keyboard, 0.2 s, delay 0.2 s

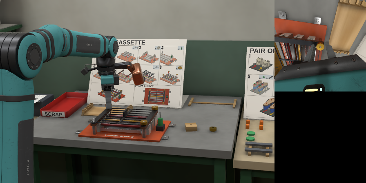R -134 528 1646, 0 100 0, -9 1 100, 34. Camera 598, -1 28 96, 100 4 0

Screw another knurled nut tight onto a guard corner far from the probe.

> r1 q24
